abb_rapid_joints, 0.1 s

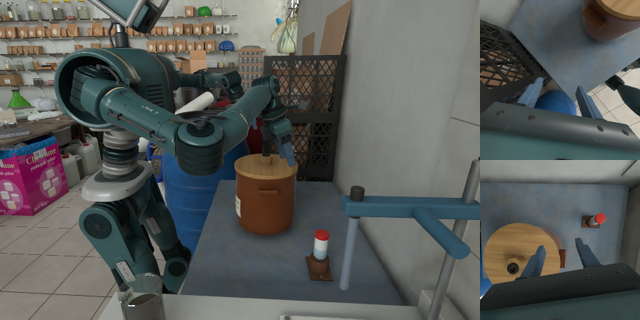R joints 69 32 -65 105 -120 95 51, 507 -106 279, 32 7 -94, 22 -97 0, 58. L joints 76 69 -77 132 -109 87 3, 392 260 276, 29 2 -96, -82 -50 -26, 65. Torso joints 469. Base. Camera 394 -862 542, -3 94 -33, 100 3 -1
T_ROB_R: MoveAbsJ [69.0,32.1,-65.3,104.7,-120.0,94.8,50.6], vmax, fine, tool0;
T_ROB_R: g_MoveTo 58.1;
T_ROB_L: MoveAbsJ [76.3,69.3,-76.7,132.3,-108.7,86.9,2.7], vmax, fine, tool0;
T_ROB_L: g_MoveTo 64.7;
Set_torso [468.6];
Set_base [0.0,0.0,0.0];

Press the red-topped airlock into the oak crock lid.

T_ROB_R: MoveAbsJ [67.7,37.7,-64.2,102.5,-119.5,90.7,43.9], vmax, fine, tool0;
T_ROB_L: MoveAbsJ [76.3,69.2,-76.7,132.3,-108.7,86.9,2.8], vmax, fine, tool0;
Set_base [-0.2,-0.1,0.0];
